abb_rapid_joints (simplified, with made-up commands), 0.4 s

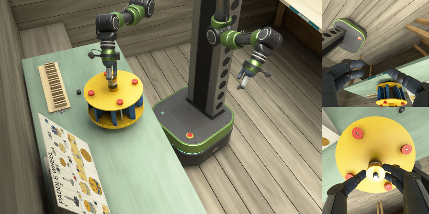R joints -28 39 74 14 -75 160, 652 117 238, -1 0 -100, -66 -75 0, 34, tips 0 -26 145, 12 24 146, -12 26 147. L joints 80 -8 131 43 -102 155, 234 479 202, 18 -30 -94, 87 50 1, 45, tips 0 32 129, 12 -30 130, -12 -31 131. Torso joints 669. Base. Camera 1231 1143 1230, -45 -54 -71, -77 64 -1
T_ROB_R: MoveAbsJ [-28.4,39.0,73.9,13.7,-75.2,160.5], v10, fine, tool0;
T_ROB_R: g_MoveTo 33.9;
T_ROB_R: Set_thumb [0.0,-26.5,145.0];
T_ROB_R: Set_index [11.5,23.6,146.4];
T_ROB_R: Set_middle [-11.5,25.5,146.7];
T_ROB_L: MoveAbsJ [80.0,-7.8,131.2,43.1,-102.5,155.1], v10, fine, tool0;
T_ROB_L: g_MoveTo 45.1;
T_ROB_L: Set_thumb [0.0,31.8,129.3];
T_ROB_L: Set_index [11.5,-30.2,130.3];
T_ROB_L: Set_middle [-11.5,-30.6,130.6];
Set_torso [669.5];
Set_base [0.0,0.0,0.0];

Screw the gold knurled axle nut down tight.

T_ROB_R: MoveAbsJ [-24.7,48.2,57.2,39.2,-94.8,108.4], v300, fine, tool0;
T_ROB_R: g_MoveTo 46.5;
T_ROB_R: Set_thumb [0.0,-33.5,145.1];
T_ROB_R: Set_index [11.5,31.8,146.7];
T_ROB_R: Set_middle [-11.5,30.9,146.7];
T_ROB_L: MoveAbsJ [79.9,-7.8,131.2,43.0,-102.4,155.1], v10, fine, tool0;
T_ROB_L: g_MoveTo 45.6;
T_ROB_L: Set_thumb [0.0,32.8,129.5];
T_ROB_L: Set_index [11.5,-30.0,130.2];
T_ROB_L: Set_middle [-11.5,-30.9,130.7];
Set_base [-0.2,0.1,0.0];
